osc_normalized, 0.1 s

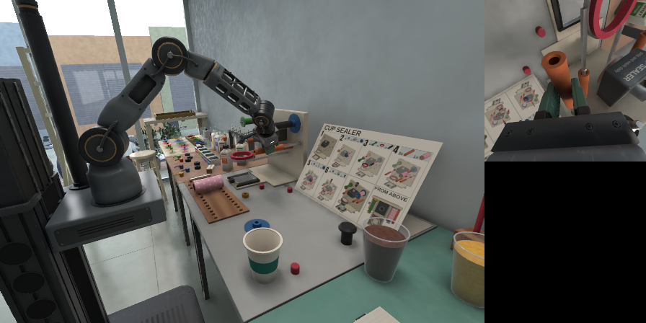R 622 15 197, 35 46 -82, 2 87 50, 23. Base. Camera 151 -766 452, 39 87 -32, 90 -43 -7

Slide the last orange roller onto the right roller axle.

[0.106, -0.002, -0.002, 0.005, 0.000, 0.001, 0.72, 0.000, 0.000, 0.000]
